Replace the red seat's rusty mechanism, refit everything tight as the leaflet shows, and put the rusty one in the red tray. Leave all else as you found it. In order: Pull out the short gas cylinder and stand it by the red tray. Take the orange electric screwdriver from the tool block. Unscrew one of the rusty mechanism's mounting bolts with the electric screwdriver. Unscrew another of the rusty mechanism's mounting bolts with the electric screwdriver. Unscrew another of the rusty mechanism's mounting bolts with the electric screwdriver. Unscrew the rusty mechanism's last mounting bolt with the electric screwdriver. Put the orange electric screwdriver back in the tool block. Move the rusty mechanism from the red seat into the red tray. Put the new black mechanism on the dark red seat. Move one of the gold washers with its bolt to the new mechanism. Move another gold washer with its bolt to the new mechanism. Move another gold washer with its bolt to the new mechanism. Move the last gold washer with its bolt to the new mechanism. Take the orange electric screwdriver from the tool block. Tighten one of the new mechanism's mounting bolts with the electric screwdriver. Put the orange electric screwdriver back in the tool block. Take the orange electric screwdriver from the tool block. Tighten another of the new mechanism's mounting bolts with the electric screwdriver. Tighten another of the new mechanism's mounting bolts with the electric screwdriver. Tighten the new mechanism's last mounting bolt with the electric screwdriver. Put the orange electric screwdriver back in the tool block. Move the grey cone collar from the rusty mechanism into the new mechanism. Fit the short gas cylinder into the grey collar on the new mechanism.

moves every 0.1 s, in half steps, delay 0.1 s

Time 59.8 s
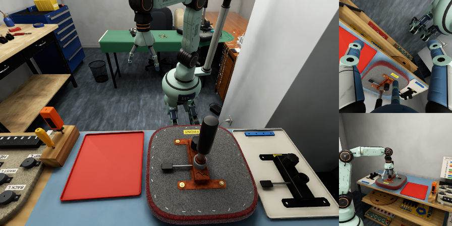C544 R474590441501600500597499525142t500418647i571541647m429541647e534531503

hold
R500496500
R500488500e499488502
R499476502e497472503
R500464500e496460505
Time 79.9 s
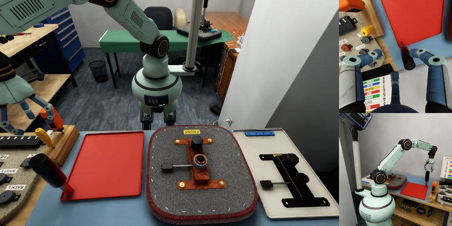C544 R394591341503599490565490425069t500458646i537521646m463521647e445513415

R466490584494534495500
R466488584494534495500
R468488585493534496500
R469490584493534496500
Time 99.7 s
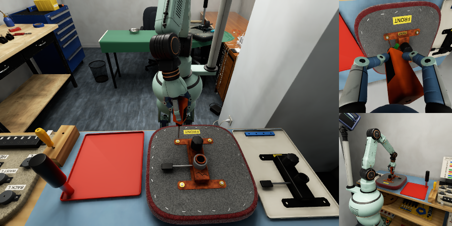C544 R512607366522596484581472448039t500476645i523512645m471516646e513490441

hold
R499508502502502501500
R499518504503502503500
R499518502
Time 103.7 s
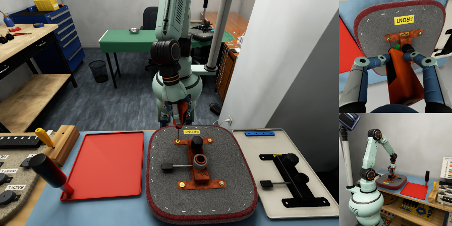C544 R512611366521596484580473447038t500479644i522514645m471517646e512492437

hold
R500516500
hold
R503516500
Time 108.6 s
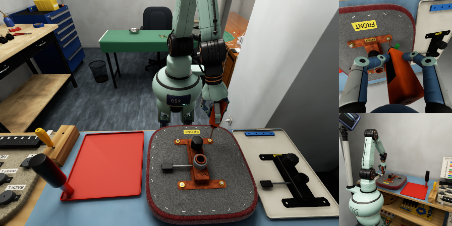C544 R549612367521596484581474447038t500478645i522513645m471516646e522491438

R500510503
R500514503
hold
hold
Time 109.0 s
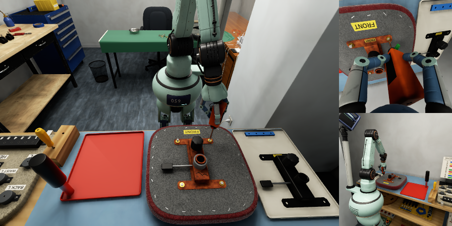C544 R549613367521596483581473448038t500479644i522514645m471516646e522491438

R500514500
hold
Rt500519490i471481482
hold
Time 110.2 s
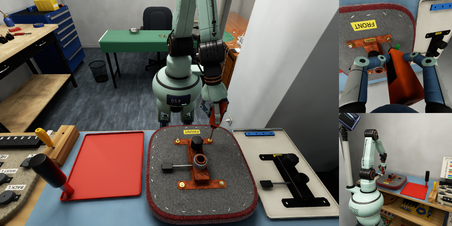C544 R549613367522596483581472448038t500479644i522514645m470517646e522491438

hold
hold
hold
hold
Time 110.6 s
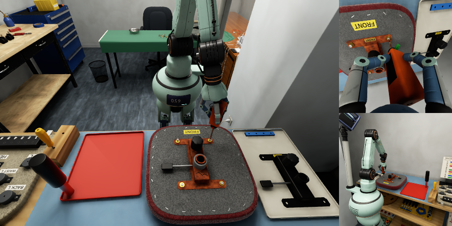C544 R549612367522596483581472448038t500479644i522514645m470517646e522491438

R502516501
hold
R502516501
hold
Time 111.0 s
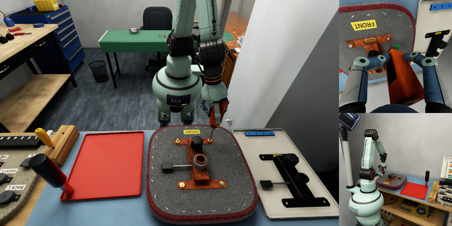C544 R549612367522596483581472448038t500479644i522514645m470517646e522491439

R500516500
hold
hold
hold
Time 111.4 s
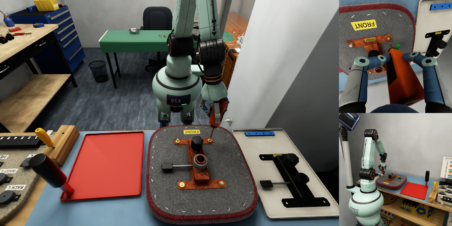C544 R549612367522596483581472448038t500479644i522514645m470517646e522491439

hold
hold
hold
R500516503
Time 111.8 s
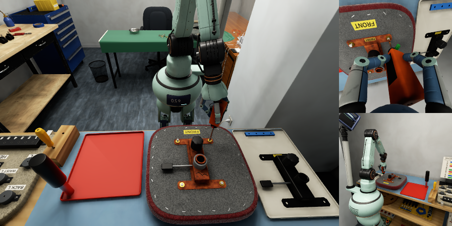C544 R549612367522596483581472448038t500479643i522515645m470517646e522491439

R500514503
hold
hold
hold
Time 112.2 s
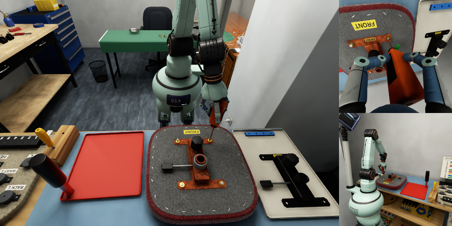C544 R549611367522596483581472448038t500479643i522515645m470517646e522491439

R502516501
R502516501
hold
R502514501
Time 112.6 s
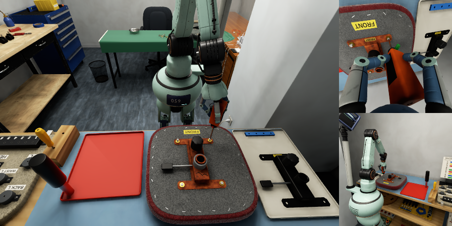C544 R549611367522596483581472448038t500479644i522514645m470517646e522491439

hold
hold
hold
hold
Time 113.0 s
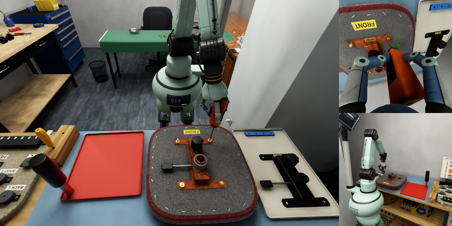C544 R549611367522596483581473448038t500479644i522514645m470517646e522491439

hold
hold
hold
hold
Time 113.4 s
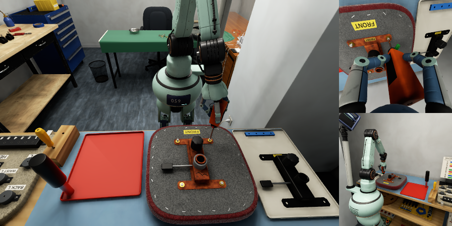C544 R549611367522596483581473448038t500479644i522514645m470517646e522491439

hold
hold
hold
R501486493
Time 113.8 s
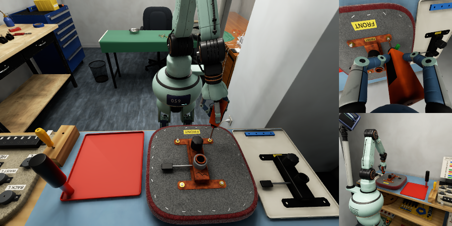C544 R549611367522596483581473448038t500479644i522514645m470517646e522491439

R501462480
R503462443
R505480410
R506492390t500522489i470484482
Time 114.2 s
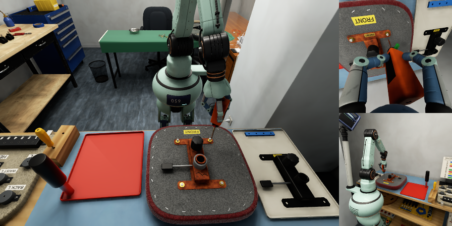C544 R549606362521596484581473448038t500477644i523512645m471516646e522491438

R507494386
R504494392
R505494395
R505494400
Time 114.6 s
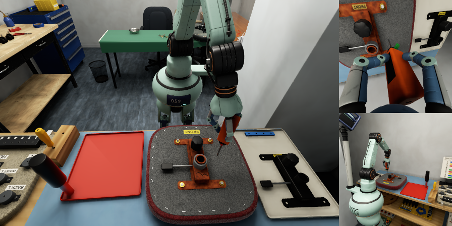C544 R550604338521597485581474447038t500477644i522513645m471516646e524500421

R505498410
R502510439
R500520469
R501516490
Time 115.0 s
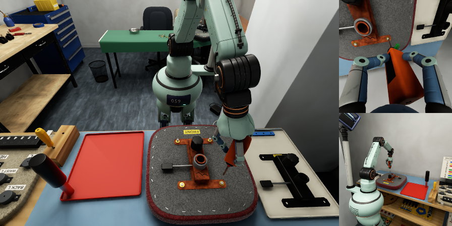C544 R551605319521597485581474447038t500477644i522513645m471515646e526510408

R501504498
hold
hold
R496510505498502499500
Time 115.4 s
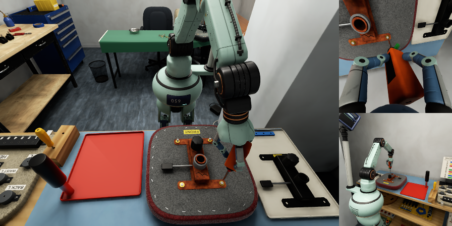C544 R551607317521596484581474447038t500477644i522513645m471515646e526511406

R496518507496502499500
R498516506
R500508500500500500500
R500506497
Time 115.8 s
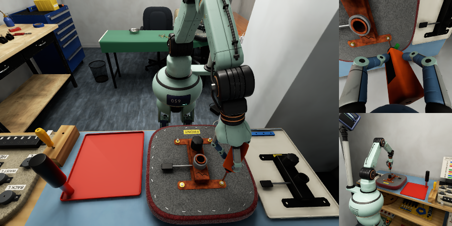C544 R551610318521596482580472447038t500477644i522513645m471515646e526511406

R500506497
R500506497i470485483m531482484
R501506498
R500508500
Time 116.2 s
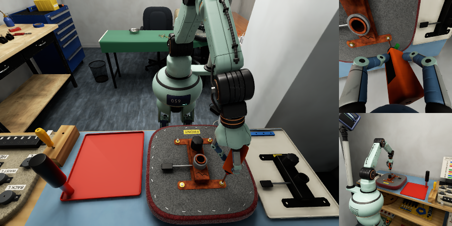C544 R551612317521596483580473447038t500477644i522513645m470515646e526512405

R499510502
R497512503
R500516503
hold
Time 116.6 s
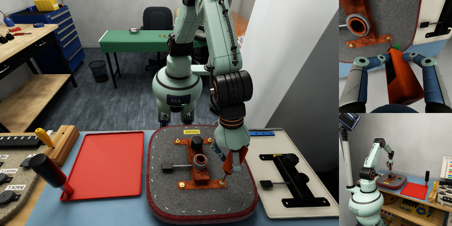C544 R551613318522596482580472447038t500478644i521514645m470515646e526513405

Ri471482482m533483483
hold
hold
hold
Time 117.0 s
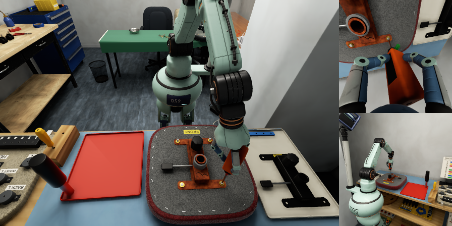C544 R551613318522596482580472447038t500478644i521514645m470515646e526512405

hold
hold
hold
Ri472481482m534483483
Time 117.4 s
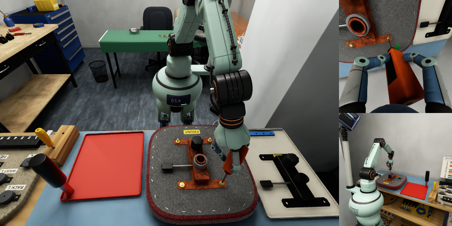C544 R551613318522596482580472447038t500478644i521514645m470516646e526512405

hold
R500516500
hold
R500516500
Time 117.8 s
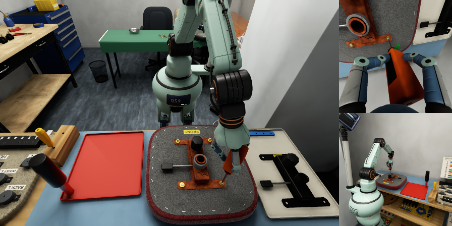C544 R551612318522596482580472447038t500478644i522514645m470516646e526512405

hold
hold
R503516500
hold
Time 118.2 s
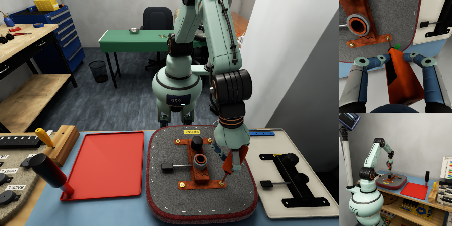C544 R551612318522596482580472447038t500478644i522514645m470516646e526512405

R500516500
R500516500
hold
hold
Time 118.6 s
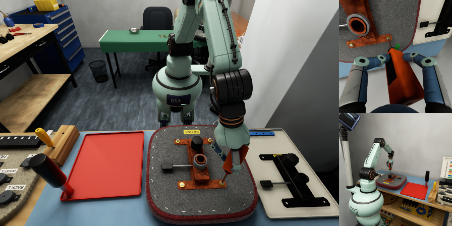C544 R551612318522596482580472447038t500478644i522514645m470516646e526512405

hold
R502516501
hold
hold
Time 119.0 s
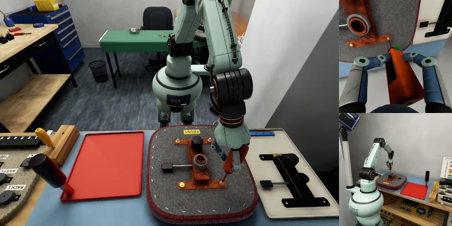C544 R551612318522596482580472447038t500478644i522514645m470516646e526512405

hold
hold
hold
R500516500
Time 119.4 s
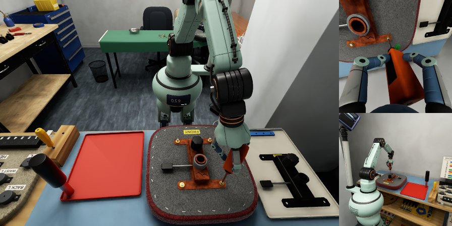C544 R551611318522596481580472447038t500478644i522514645m470516646e526512405

hold
R500514500
hold
hold
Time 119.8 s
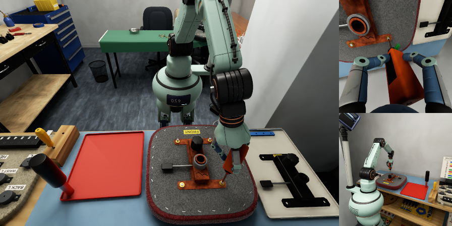C544 R551611318522596482580472447038t500478644i522514645m470516646e526512405

hold
R501514498
hold
R502514501
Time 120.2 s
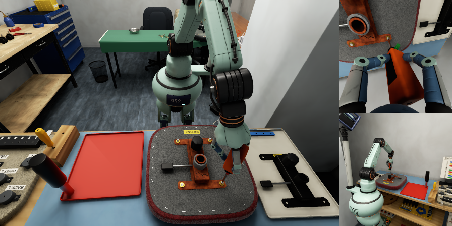C544 R551611318522596482580472447038t500478644i522514645m470516646e526512405

hold
hold
hold
hold
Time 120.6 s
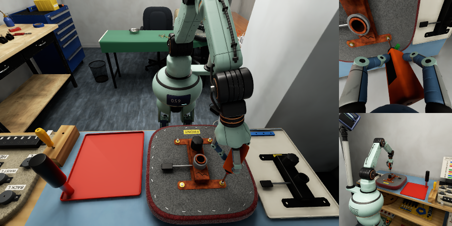C544 R551611318522596482580472447038t500478644i522514645m470516646e526512406

hold
hold
hold
hold
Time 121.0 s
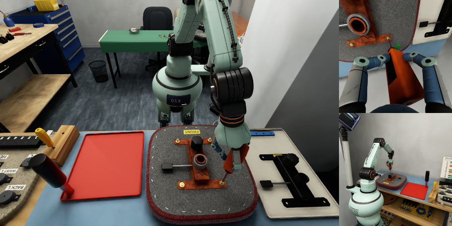C544 R551611318522596482580472447038t500478644i522514645m470516646e526512406

hold
hold
hold
hold
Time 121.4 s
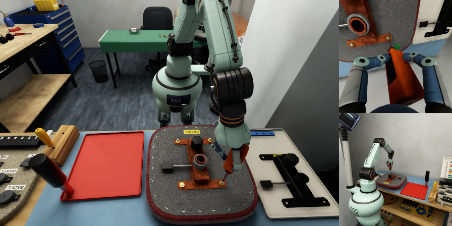C544 R551611318522596482580472447038t500478644i522514645m470516646e526512406

hold
hold
R497490500
R490466499
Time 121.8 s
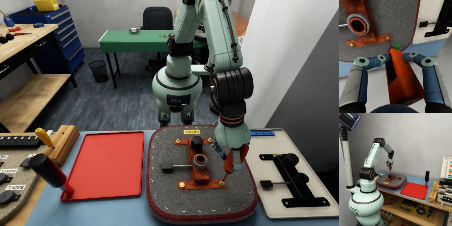C544 R551611318522596482580472447038t500478644i522513645m470516646e526512406

R464452496
R436454499i470484482m532483483
R416470498
R410484495
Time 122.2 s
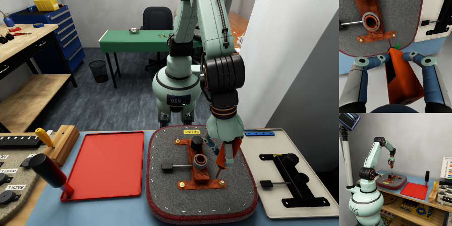C544 R541602317522596482580472447038t500477644i522513645m471516646e522509408

R409498497
R412506497
R419510497
R432510498
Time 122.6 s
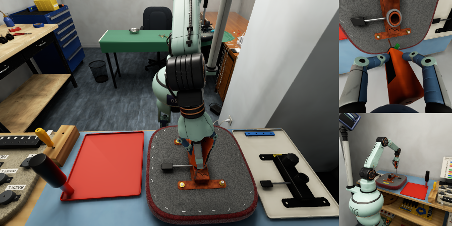C544 R522602316522596483580472447038t500477644i522513645m471515646e514509408

R457518498
R480526499
R494518501
R499504502
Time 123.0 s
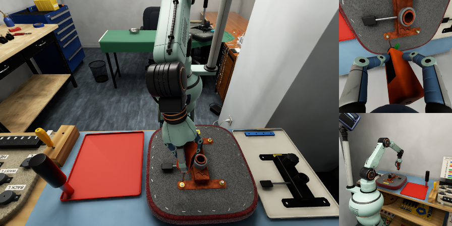C544 R513607316522596483580472447038t500477644i522513645m471515646e510511406

hold
hold
R502510504
R502520507500500503500
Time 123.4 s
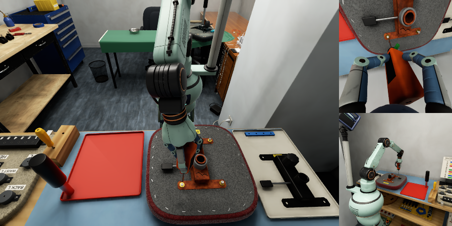C544 R513607316522596483580472447038t500477644i522513645m471515646e510511406

R502518504
R500508500500500500500
R500506497
R500506497
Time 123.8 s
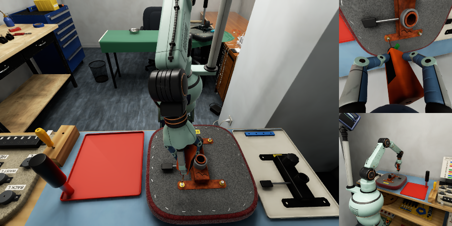C544 R514611317521596483581473447038t500477644i522513645m471515646e510512405

R501506498
R501506498
R500508500
R499510502
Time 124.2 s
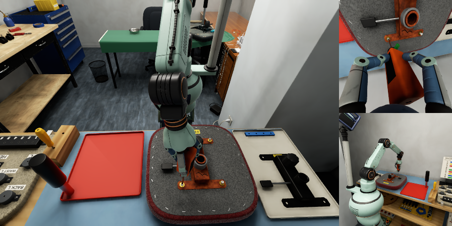C544 R514612316521596483581473447038t500477644i522513645m471516646e510513404

R499512502
R499516502
hold
R502516501
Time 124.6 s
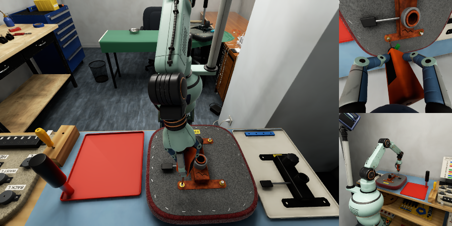C544 R514613316521596482580472447038t500478644i522514645m470516646e510513404

hold
hold
hold
hold
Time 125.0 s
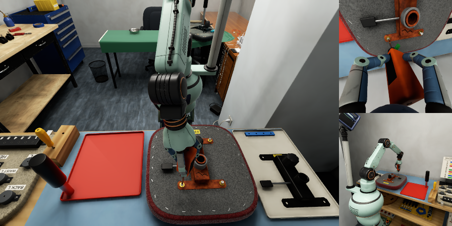C544 R514613316521596482580472447038t500478644i522514645m470516646e510513404

hold
R500516500
hold
R500516500
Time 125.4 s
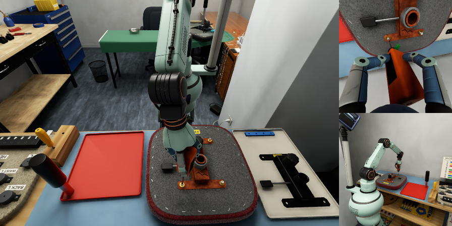C544 R514612316521596482580472447038t500479644i522514645m470516646e510513404

hold
hold
hold
R500516500
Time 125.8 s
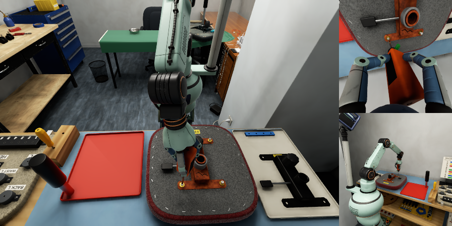C544 R514612316521596482580472447038t500479644i522514645m470516646e510513404

hold
hold
R502516501
hold
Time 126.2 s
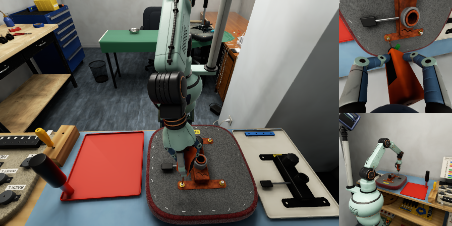C544 R514612316521596482580472447038t500479644i521514645m470516646e510513404

hold
hold
hold
hold
